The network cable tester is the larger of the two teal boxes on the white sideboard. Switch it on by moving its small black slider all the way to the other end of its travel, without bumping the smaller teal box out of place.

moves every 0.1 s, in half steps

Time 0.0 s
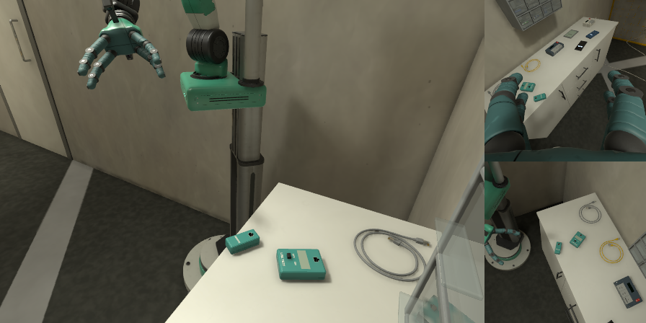C528 R440528399525550417403513479126t518426647i518574647m482574647r482426647e451434486

Rt500501500i500499500m500499500r500501500
R513506496503500500500t500512500i500488500m500488500r500512500
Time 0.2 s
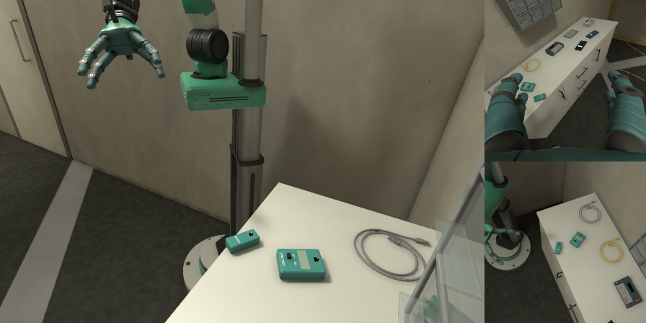C528 R440528399524550417403513479126t518427647i518573647m482573647r482427647e451434486

R534516489510500499500
R560530481518502499500t500511499i500489499m500489499r500511499
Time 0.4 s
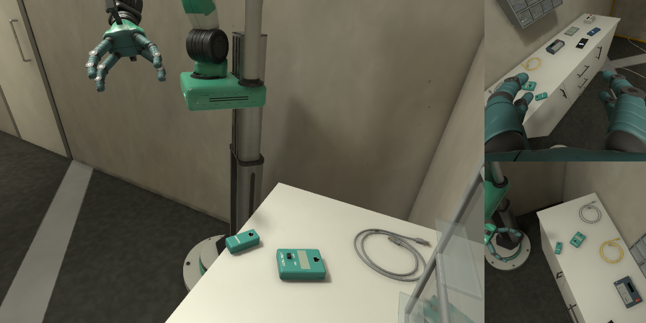C528 R444530398525553419403515480109t518437647i518563647m482563647r482437647e452434485

R578540477523502500500t500507499i500490499m500490499r500510499
R591546473525502500500t500506500i500489500m500489500r500511500
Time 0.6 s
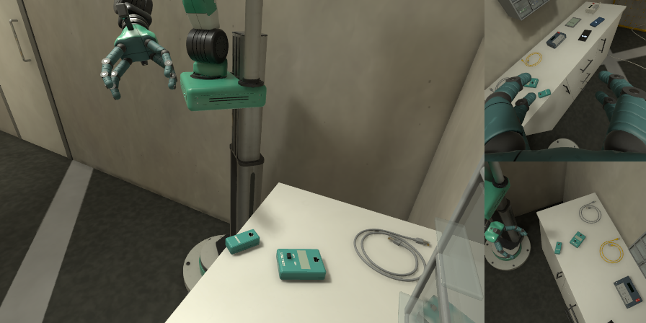C528 R451534396524559423403516482100t518441646i518557646m482557646r482443646e455435483

R597550470525500500500t500505500i500488500m500488500r500512500
R601552469525500500500t500506500i500488500m500488500r500512500
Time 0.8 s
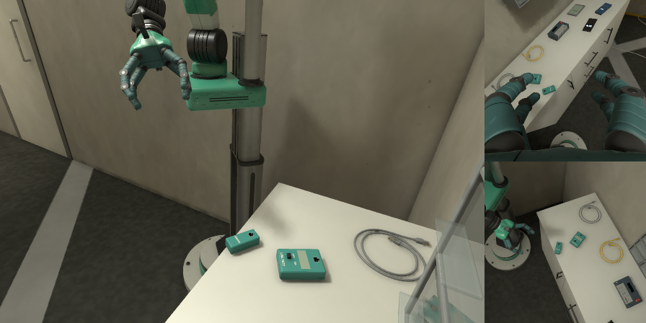C528 R461539393524566429403518484090t518444647i518550647m482550647r482450647e459435479

R599554471525500503500t500507500i500495500m500495500r500505500
R598554469524502505500t500508500i500495500m500495500r500505500
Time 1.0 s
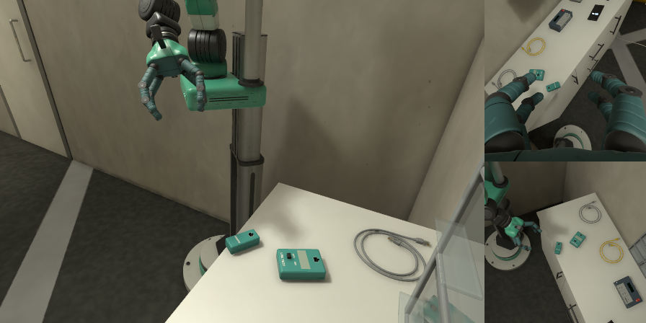C528 R470544390523572434403518485081t518449646i518546647m482546647r482454647e463437474

R600556468523502506500t500508500i500498500m500498500r500502500
R601558469520502506500t500504500i500486499m500486499r500514499
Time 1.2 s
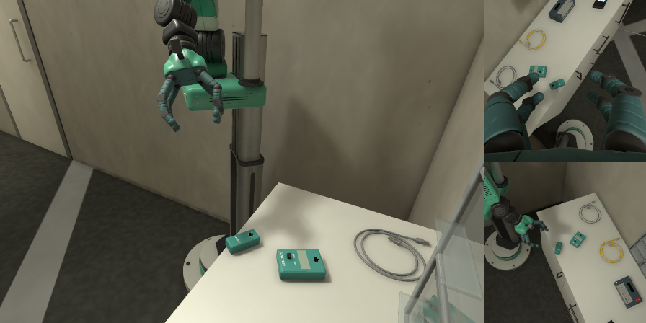C528 R480550386521577440402517488075t518454646i518544647m482544647r482456647e468439469

R600556468518502507500t500502500i500499500m500499500r500501500
R600558468515504507500t500503500i500494500m500494500r500506500
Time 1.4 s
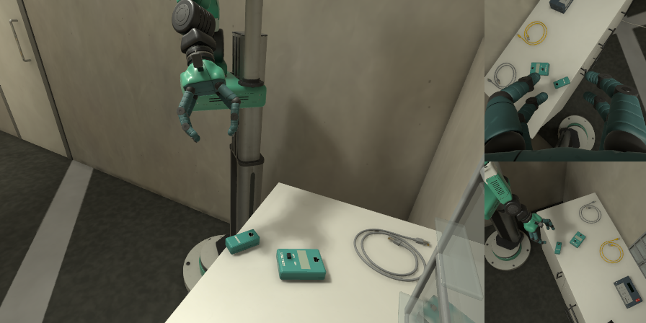C528 R489556383519581444402515489069t518454647i518539646m482539646r482461646e474442463

R598558466515504507500t500502500i500506500m500506500r500494500
R600560468514504506500i500504500m500504500r500496500
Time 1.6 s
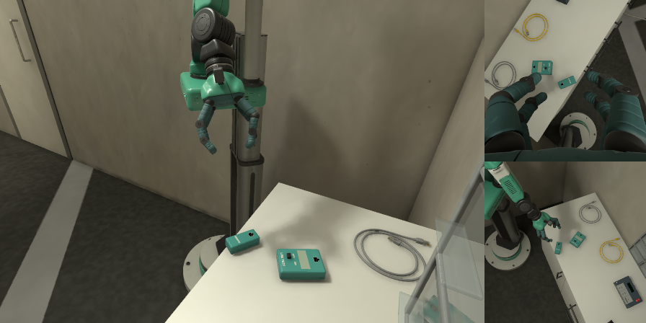C528 R499562380516584448401513492068t518456646i518541646m482541646r482459646e480446457

R595558466511504506500
R594560468510506507500
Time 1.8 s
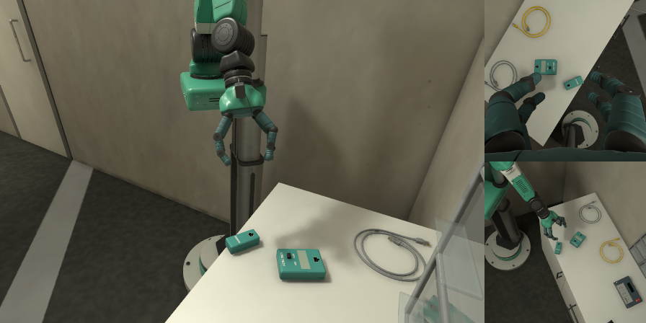C528 R508568377513586452401512494071t518456647i518543646m482543646r482457646e487451452

R592562466508506506500
R593564463507506504500
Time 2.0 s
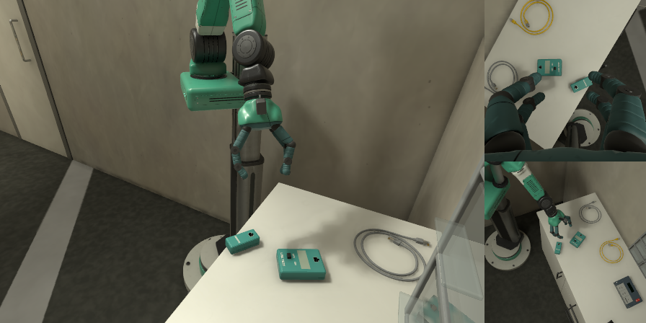C528 R517574374510588454401510496071t518456647i518544646m482544646r482456646e494457448

R588568462504506504500
R587570460503504503500
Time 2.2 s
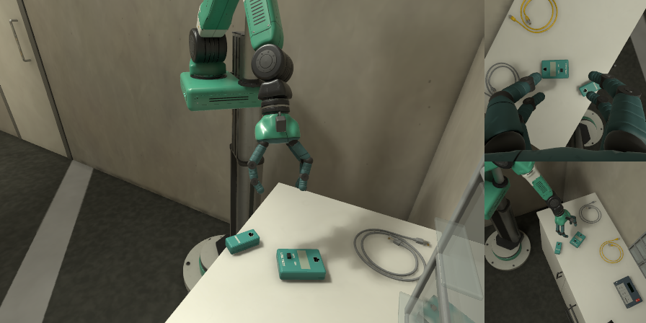C528 R525581370508589455400508499071t518456647i518544646m482544646r482456646e501465443

R584572460501504501500
R576574460500504500500
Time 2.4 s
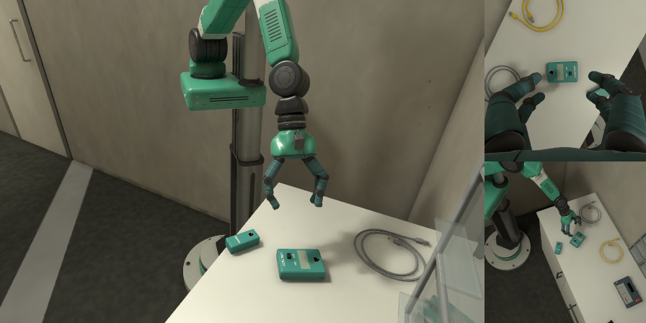C528 R534588366507589456400508500071t518456647i518544646m482544646r482456646e507473440

R560572461500504500500
R544564465499504499500
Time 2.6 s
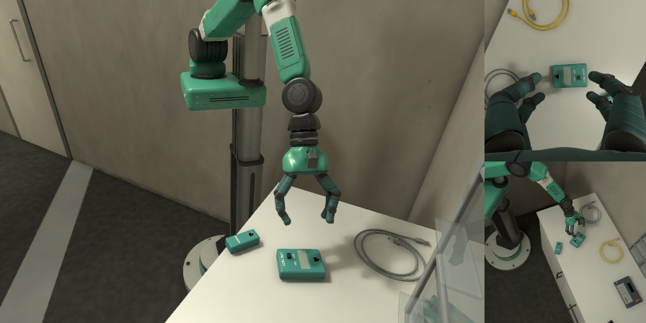C528 R539595362506590456400507501071t518456647i518544646m482544646r482456646e511481436

R527554471
R513536482497502500500
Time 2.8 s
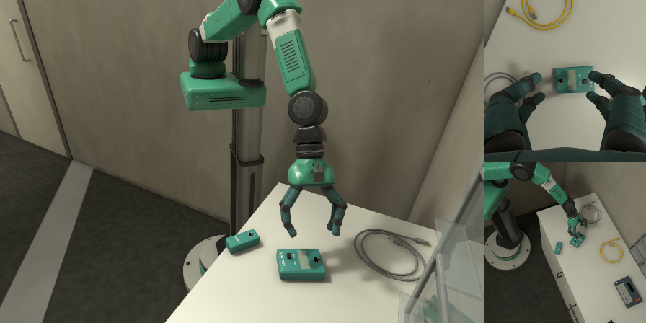C528 R541600359506589455400508502071t518456647i518544646m482544646r482456646e514488434

R504518490
hold
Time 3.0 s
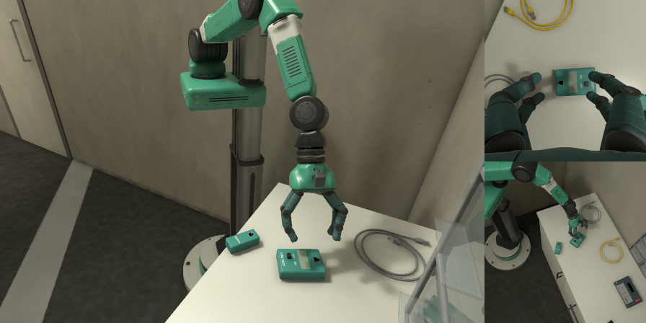C528 R542601359506589455400508503071t518456647i518544646m482544646r482456646e514490433

hold
R499502499
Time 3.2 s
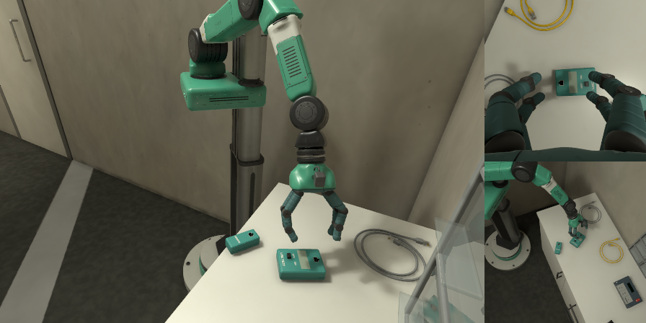C528 R542601359506589455400508502071t518456647i518544646m482544646r482456646e514491433

R497516491
R496532487
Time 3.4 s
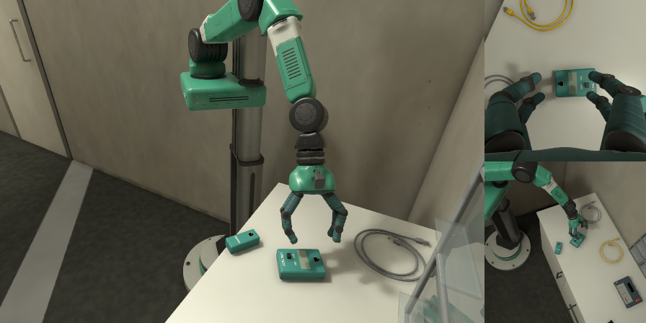C528 R541603358506589455400508502071t518456647i518544646m482544646r482456646e514491433

R495542483
R497538483
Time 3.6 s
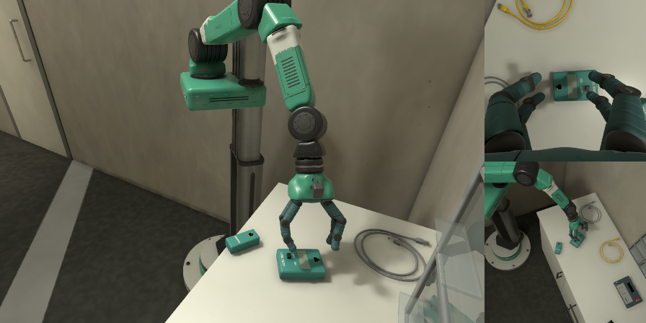C528 R541607356506589455400508502071t518456647i518544646m482544646r482456646e514495432

R499530487
R502520490
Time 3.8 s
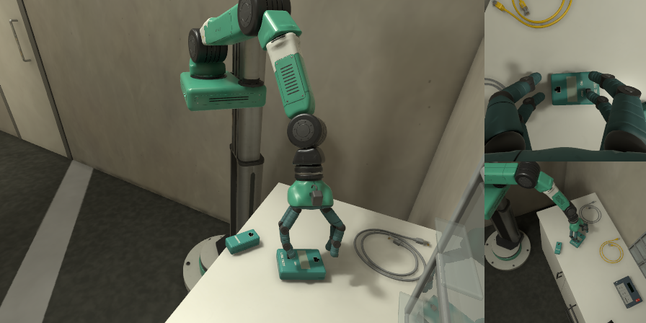C528 R541610355506589455400508502071t518456647i518544646m482544646r482456646e514499430

R502514493
R500510494
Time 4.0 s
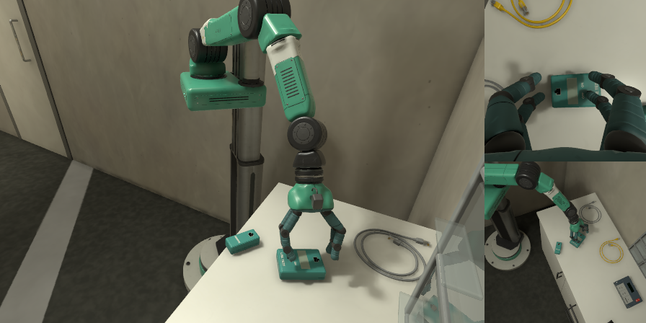C528 R541611354506589455400508503071t518456647i518544646m482544646r482456646e514500430

R499508496
R499508493
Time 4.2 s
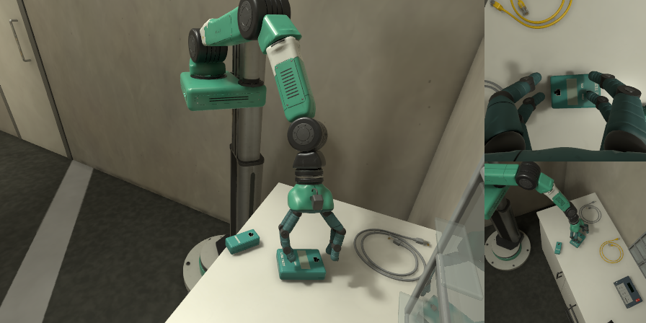C528 R541611354505589455400507502071t518456647i518544646m482543646r482456646e514501430

R500508489
R502508484
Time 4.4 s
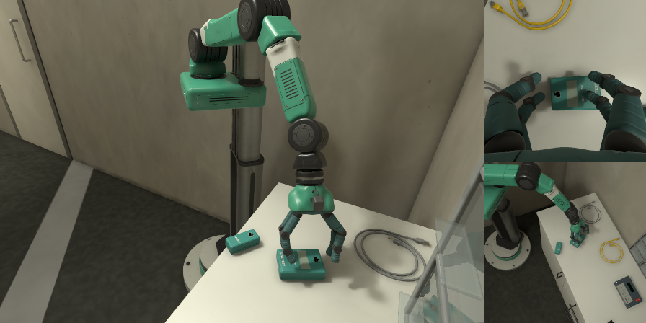C528 R541611353505589455400507502071t518456647i518544646m482543646r482456646e514502429

R500508483m500502501
R500508483
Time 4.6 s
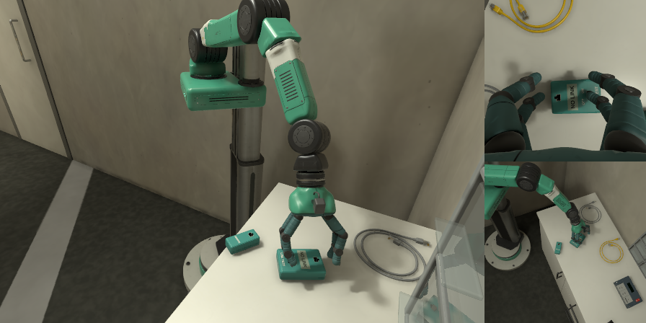C528 R541611351505589455400507503071t518456647i518544646m482543646r482456646e514503429

R500508489
hold
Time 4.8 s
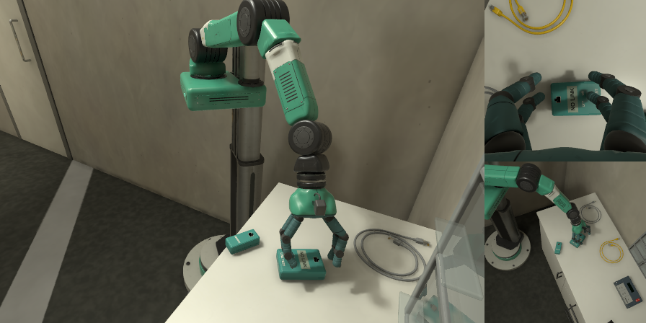C528 R541611350505589455400507503071t518456647i518544646m482544646r482456646e514504429

Rm500502502
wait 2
R499500499
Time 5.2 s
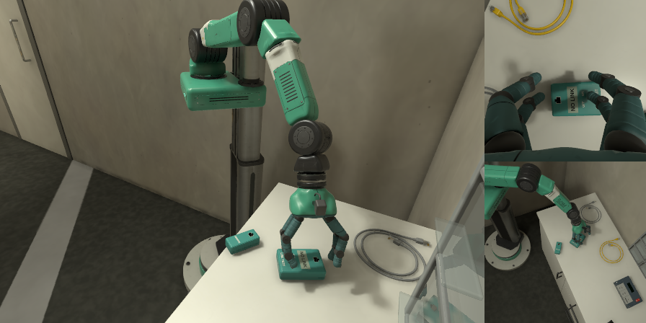C528 R541611350505589455400507503071t518456647i518544646m482544647r482456646e514504429

R499492499
R500476500500500497500
